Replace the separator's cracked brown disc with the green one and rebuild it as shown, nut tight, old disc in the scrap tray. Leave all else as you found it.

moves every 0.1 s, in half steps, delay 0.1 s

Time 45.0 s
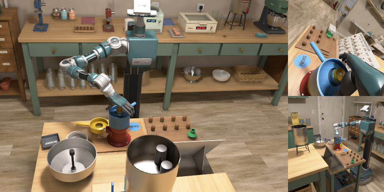C534 R484751571500600500599500483096t515472613i521622613m504623613r488622612l472617593e401714628

Rt500498499i500497503r500494504l500495504
R502500502t500496497i500495504m500495504r500494504l500496504
Rt500496497i500494504m500495504r500494503l500495504
Ri500494504m500494504r500494503l500496503
Ri500493504m500494503r500494503l500494504
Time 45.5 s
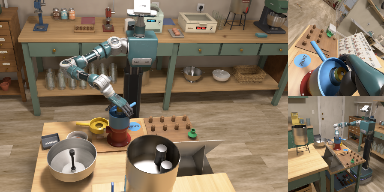C534 R483752571500600500599500483096t515469611i521616619m504616620r488613618l472609599e401714628

Ri500499500m500494503l500493504
Rm500494503r500496502
Rm500497501r500496501l500498501
Rt500504502i500495502m500499499r500499501l500502499
Rt500507505i500493504m500498500r500498501
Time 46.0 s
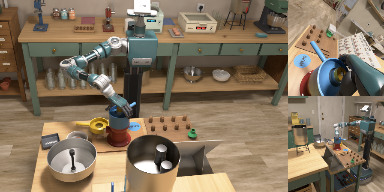C534 R484752571500600500599500483096t515468611i521614619m504611623r488607621l472602604e401714628

Rt500510506i500491504m500497500l500502499
Rm500496501
Rt500508503i500488504m500493502r500497501l500498501
Ri500488505
R502498502t499503501m500492502
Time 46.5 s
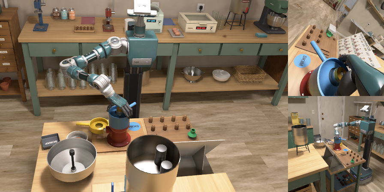C534 R483752571500600500599500483096t516477617i521613620m504611623r488607622l472603603e401714628

R502490502t498503501
R502478504
R502470504t496502500m501492502
R500470502
R502480502
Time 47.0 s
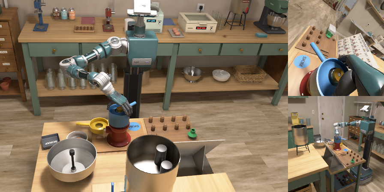C534 R483748571500600500599500483096t516478617i522614621m504611624r488607622l472602604e401713628

hold
hold
hold
R504476502
R504450502t497501500i498487504r501496501
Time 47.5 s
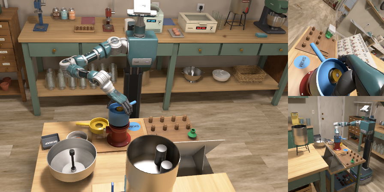C534 R483746571500600500599500483096t516478617i522613621m504610624r488607622l472602604e401713627

R502424502
R503410506
R513408517502498500500e510470483
R525420532502496500500e510468483
R543448554504490498500e511482485
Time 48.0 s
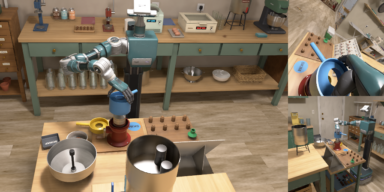C534 R485725573500600500599500484096t516476617i522612621m504610624r488606622l472602604e403707624

R558472573504486498500
R563484582504486498500
R565492582504486498500
R561512578506486499500
R556536571506488499500i498487504m502493501r501496501
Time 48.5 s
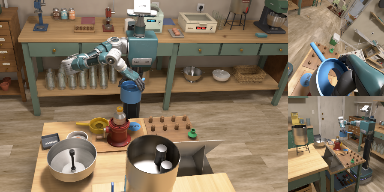C534 R500719593501600504600499496096t516476617i521612621m504610624r488606622l472602604e407705619

R542566552504490498500
R525586532502494498500
R513598517
R503600506e484536525
R502602502e488532523
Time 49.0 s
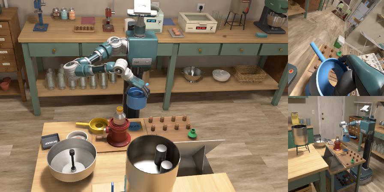C534 R508740603501600507600498502096t516476617i521612621m504610624r488606622l472602604e409713619

R502602500
R502602500
R500600502
R500594502
R502586502
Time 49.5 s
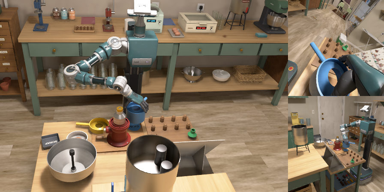C534 R508768603502600507600498502096t516476617i521612621m504610624r488606622l472602604e407723625

R502568502
R502548502
R502532502
R502526502t497503501i498490503m501495501r500498501
R502516502t497501501i499497502m500498501r500499500
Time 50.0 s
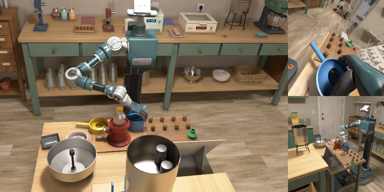C534 R508783603502600507600498502096t516476617i521612621m504610624r488606622l472602604e408730628

R502504502t500499500i500501500m500501500r500501500
R500488502t500499499i500500499m500501499r500501499l500502499
R500474502t500498499i500502498m500502498r500502499l500503498
R500460502t500498498i500504497m500502498r500503498l500503498
R502454502t500495497i500510493m500507495r500508496l500508495e495476492
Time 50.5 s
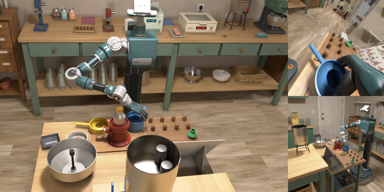C534 R507780603502600507600498502096t516474616i521612622m504612623r488608621l472604602e408730628

R502460502t500492493i500511492m500512491r500512492l500511492
R502472502t499495496i500511492m500511492l499514489
R502484502t499499499i500508493r500508494
Rt499502501i500502497m500503498r500507495
Rl500504496
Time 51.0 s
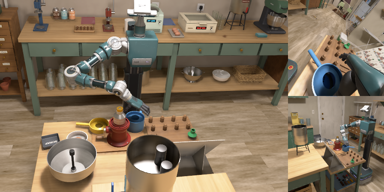C534 R508773603502600507600498502096t515467611i521626612m504625614r488621612l471618592e407726626

hold
Rl500502498
hold
hold
R502502502
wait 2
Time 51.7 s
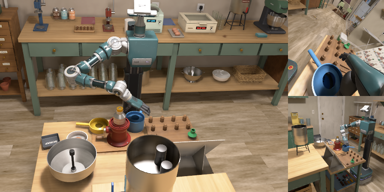C534 R508773602502600507600498502096t515469612i521624612m504625613r488625610l471621589e407726626

hold
Rt500501500
Rt500504503i501495504m501497502r500492503l500499501
Rt502510507i502489508m501491506r499459506l501479514
Rt500515510i502485510m502485510r501423483l505443514
Rt499515509i502487508m502484510r502427460l508423486
Rt501510505i501491505r503457453l506441458
Rt500505502r502488473l504473460
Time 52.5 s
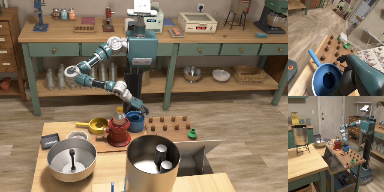C534 R508773602502600507600498502096t515483621i524611622m506612622r488552597l475565603e407726626

Rr501499492l500497480
Rr500500498l501500496
R500494498500504500500t500506501i500495501m500494500r500500496l501500496
R499486488500510500500t500511501i500489501m500489500r500500496l501500497
R500478476498520502500t500513501i500488501m500488500
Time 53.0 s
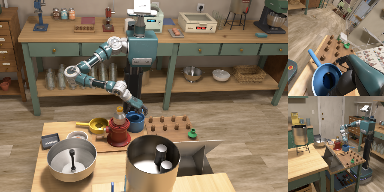C534 R507773602502600507600498501096t515488623i524605625m506605625r490540569l479539562e407726626

R499470466498530502500t500512501i500488500m500488500
R497464462498534502500i500489500m500488500
R495462461498536502500i500489500m500488500
R495462461498536500500t500503498i500490500m500490500
R493462463498536500500t500508499i500495500m500495500
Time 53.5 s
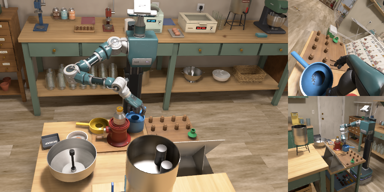C534 R506765593502600505597500475066t515504625i524585626m506586625r490540566l479539560e406723625

R489464465500536502500t500510500i500497500m500497500
R487462469500536502500t500503500i500497500m500497500r500500499l500500499
R485462471498536502500t500501500i500499500m500499500r500501500l500501500
R480462472498536502500t500501500i500499500m500499500r500501500l500501500
R478462474498536502500t500507499i500498499m500497499r500500499l500500499
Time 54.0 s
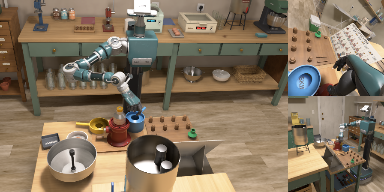C534 R503755583502600504583500444052t515512625i524578626m506579625r490540566l479539559e406719624

R476462476498536502500t500501500i500501500m500500499r500499500l500499500
R472462479498536502500t500501500m500501500
R470462481498536502500r500500501l500500501
R465464483500536502500
R463462485500536502500e490476503
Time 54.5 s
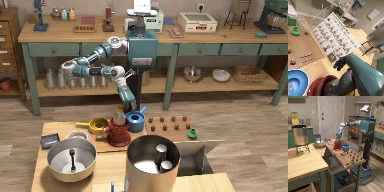C534 R495745576502600501559500420050t515514624i524579626m506579625r490540566l479539559e405715624

R463464487498536502500
R465464489498534502500
R471470489500528502500
R479478492500520502500
R488486497500512502500
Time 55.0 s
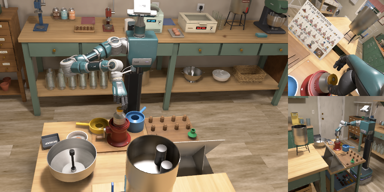C534 R486736571501600500531500405050t515514624i524579626m506579625r490540567l478539560e403710624

hold
hold
R502500502
hold
R502510504t500503500i500499500m500499500
R502526504t500508499i500496499m500497499r500500498l500500499
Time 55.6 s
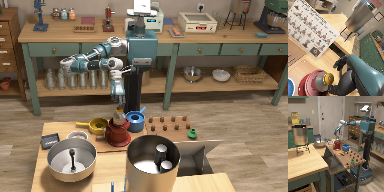C534 R484734570500600500526500404050t515514624i524579626m506579625r490540567l478539560e403709624

R500536504t500503500i500498500m500499500r500500499
R500534502t500507499i499496499m500496499r500500498
R502526502t500502501i500496501m500496501r500500501l501500501
R504514502t500503500i500495500
R502506502t500498501m500496501
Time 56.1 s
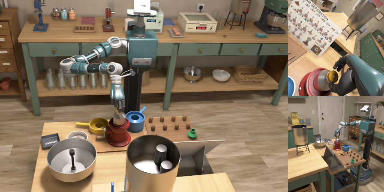C534 R483742571500600500526500404039t515521624i523575625m506575625r490540565l478539559e402712626

Rt500498500i500494500m500495500
Rm500495500
Ri500495500m500495500
Ri500500499m500495500
Rt500506499i500496499m500497499l500500499
Rt502522495i499489497m500491496r500500498l500500498
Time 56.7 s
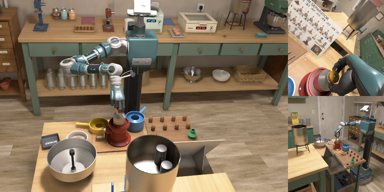C534 R483743570500600500526500404034t515519624i524569625m506568626r490540566l479539560e402713626

Rt503537487i498481494m499483492r500500497l500500497
Rt505543482i497477492m499479490
R504498504500478500500t505541483r500500497l501500497
R504498502500436502500t505541482i496476491m499478490r500500497
R502498502500408502500l501501498
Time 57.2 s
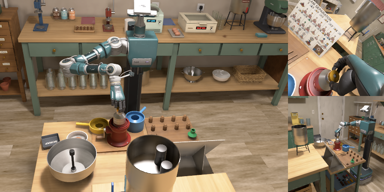C534 R483743571499600501538501408028t515524624i525567625m506567625r490540563l479539556e401712627

R502498502500400500500t505541482i495477492r500500497l500500498
R502500502500402500500
R500500502500402500500r500500497l500500498
R500500502500400500500
R502500502500398500500i497475491r500501498l500501498
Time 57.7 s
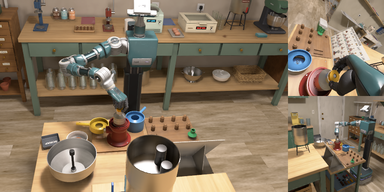C534 R484743571500600500596501473028t517524624i524568625m505566625r491540559l479540553e400712628

R502500502500396502500e557506443
R502500502500396502500
R502500502500412502500t501526492i496485496m501487495
R502498502500450500500t500505499i498498499m500498499
Rt500499500i499501500m500501500l500500501
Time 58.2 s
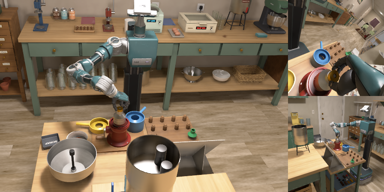C534 R484743571500600501583500555029t518523624i525567626m505566625r491541557l479540552e415714615

R500500502t499499500i500502500m499502500
Rt499499500i500502500m500502500
Rt499498500i500502500m500502500
R510500501t499494500i499507500m500507500r500500502l500500502
R534500497498506500500t498491500i499511500m501512500r500500504l500499504
R552498499498510500500i499508500m501509500r500499503
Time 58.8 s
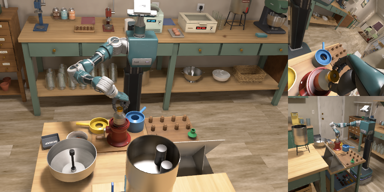C534 R484743571500600500582500557037t517520624i525572626m505571625r491541558l478540553e417714613

R551498511500510500500r499500505l500500503
R538498523500510500500t499502500m501501500r499500504l500500502
R525498532500510500500t501505500
R513498535500510500500t505508501r500500502l500500502
R499498536500510500500t509508501r500500502l501500501
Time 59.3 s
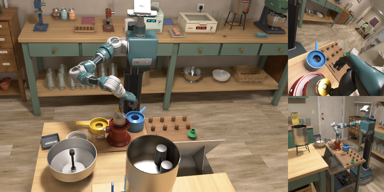C534 R495743573500600500587500550058t507508624i524580626m506580625r490540564l478540558e419715612

R485498533500512500500t513506501l501500501e466494523
R470500523500512500500t515501501
R463502507500512500500t513495501l500499501
R467504489502512500500t508491501
R474502478502512500500t502488501
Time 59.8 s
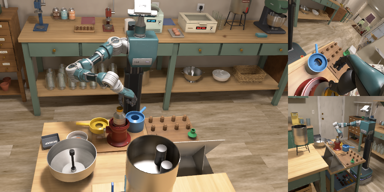C534 R491742579500600499591500542041t520524624i524580626m506580625r490540566l479539559e412715617

R487500469500512500500t497487501
R499500466500510500500t495489500
R515498467498510500500t491493500
R526498476498510500500t490498500
R535496489498510500500t491503500
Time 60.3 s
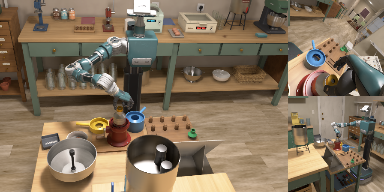C534 R488743571500600500595500533060t525505624i524580626m506580625r490540566l478539560e413714616

R536496503500510500500t491509500
R533496517500508500500t495513500
R525496530500508500500t500515500
R511498537500510500500t506515501
R493500535500512500500t510511501
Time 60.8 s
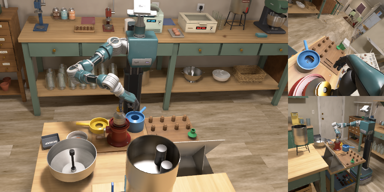C534 R496742571500600500597500525057t504509623i524580626m506580625r490540566l478539560e415715614

R477500528500512500500t513504501
R468502515500512500500t512498501
R464502499500512500500t509493501
R467502485500512500500t505488502
R474504472500512500500t500485502
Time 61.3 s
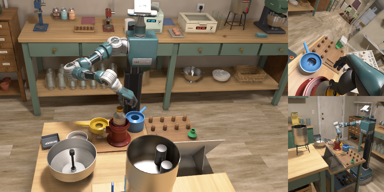C534 R492742576500600500599500515038t520527623i524580626m506580625r490540566l478539560e409715620

R487502465500512500500t494483502
R501502462500510500500t490486501e511496489
R519498468500508500500t488493500e516492483
R532498479498508500500t490500499e517498483
R535496495498510500500t491506499
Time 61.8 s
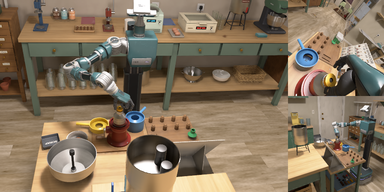C534 R489742568500600501600500505063t521503625i524580626m506580625r490540566l478539560e410714619

R533496511498510500500t494511500
R530496523500510500500t499513500
R519496532500510500500t505513501
R505498537500510500500t511512501
R487500535500512500500t514506501
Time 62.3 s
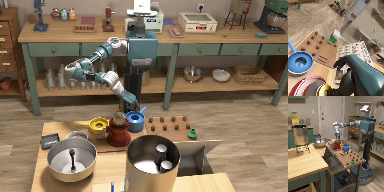C534 R496742569500600500600500497053t502513623i524580626m506580625r490540566l478539560e411714617

R472500526500512500500t515499501
R463502511500512500500t512493502
R458504496502512502500t507488502
R449504483502512502500t501485502
R452502480500510500500t496485501
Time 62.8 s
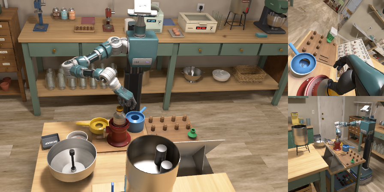C534 R490741574500600500599500487041t524524623i524580626m506580625r490540566l478539560e405713623

R471500487t494489500
Rt494498500
Rt495503500
hold
hold
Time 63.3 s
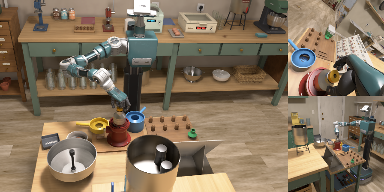C534 R484742571500600500599500483055t517510624i524580626m506580625r490540566l478539560e402712626

R516496481
R531496465
R543498472
R543498490
R541496508t501505500
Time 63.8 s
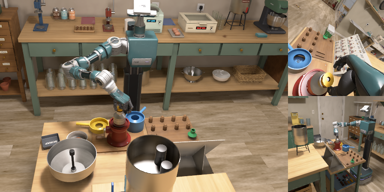C534 R489742565500600500599500483056t514509624i524580626m506580625r490540566l478539560e407713621

R538496521t504508500
R529496533t508508501e498498502
R514498541t512507501e487496511
R496500544t515502501e476494520
R479500536t514496501e472496526
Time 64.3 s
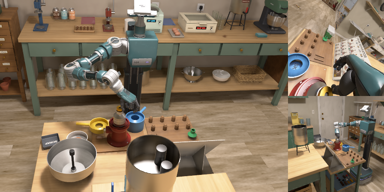C534 R497741569500600500599500484045t508521623i524580626m506580625r490540566l478539560e410713618

R468502519t509492501
R466502503t504490501
R469502487t499491501
R478500478t496491500
R491500469t494492500
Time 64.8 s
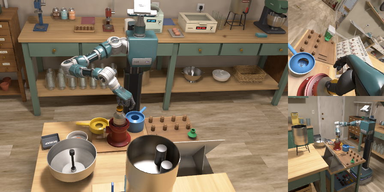C534 R489741573500600500599500483049t526516624i524580626m506580625r490540566l478539560e404712624

R505498466t493496500
R522498474t491501500
R533498485t490507500
R538498501t489513500
R539498517t495516500
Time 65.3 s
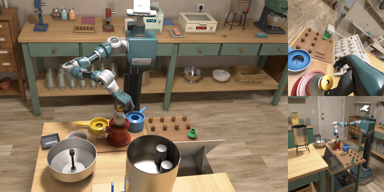C534 R490741565500600500598500483065t516500624i524580626m506580625r490540566l478539560e409713619

R527498533t502515500
R511500539t507508500
R493500537t508501501
R479500530t507497501
R470502517t504493501
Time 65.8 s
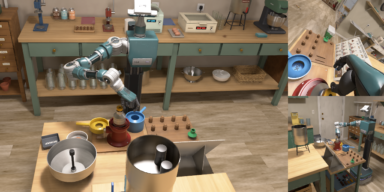C534 R496741571500600500599500483042t512523623i524580626m506580625r490540566l478539560e409713620

R461502505t501498501i500497500m500497500
R451502490t496499501i500495500m500495500
R445502481i500495500m500495500
R465502485i500494500m500495500
Rt494498500i500494500m500495500
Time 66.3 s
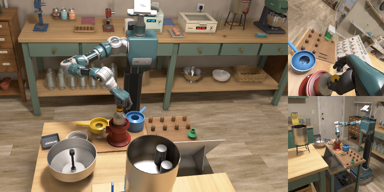C534 R485741572500600500598500483039t521522624i524576626m506576625r490540566l478539560e402712626

R504498502i500494500m500495500
Ri500494500m500495500
Ri500494500m500495500
Ri499493500m500495500
Ri499499500m500498500
